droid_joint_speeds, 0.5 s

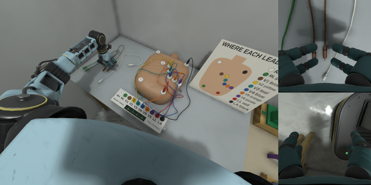R joints -43 7 0 59 -164 19 75, -51 -290 429, -5 0 -100, -5 100 0, 112, tips 19 -66 131, 19 66 131, -19 66 131, -19 -66 131. L joints 44 50 -42 70 61 -88 96, 527 414 805, 2 -1 -100, -3 -100 1, 26, tips 19 21 109, 19 -21 109, -19 -22 109, -19 21 109. Torso joints 676. Base. Head 20 62. Camera 112 23 1357, 44 16 -88, 33 -94 0

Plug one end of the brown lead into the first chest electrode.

[0.00, 0.00, 0.00, 0.00, 0.00, 0.00, 0.00, 0.00, 0.000, 0.000, 0.000, 0.000, 0.000, 0.000, 0.000, 0.000, 0.000, 0.000, 0.000, 0.000, -0.04, -0.06, -0.03, -0.06, -0.06, 0.10, 0.00, 0.83, 0.000, -0.008, -0.003, 0.000, 0.011, -0.005, 0.000, 0.011, -0.005, 0.000, -0.011, -0.005, 0.000, 0.000, 0.000, 0.000, 0.00, 0.00]
